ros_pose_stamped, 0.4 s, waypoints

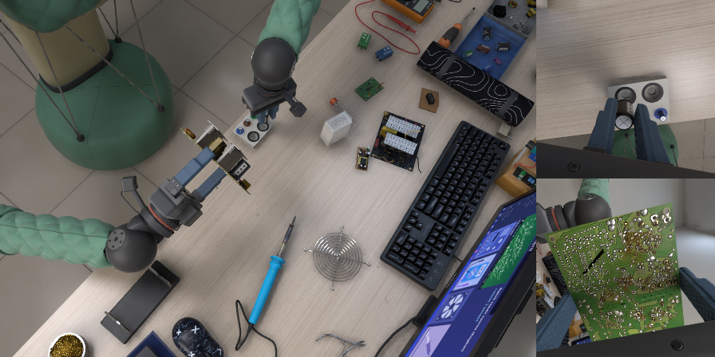R 836 -148 273, 3 96 29, 0 -29 96, 108. L 757 84 75, 0 1 -100, -27 -96 0, 20. Base. Camera 1111 -374 1036, -23 33 -92, 72 69 7
right_pose: {position: {x: 0.8359, y: -0.1476, z: 0.2733}, orientation: {x: 0.010, y: 0.595, z: 0.803, w: 0.010}}
right_gripper: {position: 0.1081}
left_pose: {position: {x: 0.7570, y: 0.0839, z: 0.0750}, orientation: {x: -0.991, y: 0.137, z: 0.003, w: 0.003}}
left_gripper: {position: 0.0199}
base: {forward: 0.0000, left: 0.0000, turn_left: 0.000}

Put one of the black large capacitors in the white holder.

right_pose: {position: {x: 0.8356, y: -0.1479, z: 0.2741}, orientation: {x: 0.009, y: 0.594, z: 0.804, w: 0.010}}
right_gripper: {position: 0.0981}
left_pose: {position: {x: 0.7567, y: 0.0838, z: 0.0581}, orientation: {x: -0.990, y: 0.138, z: 0.002, w: 0.001}}
left_gripper: {position: 0.0164}
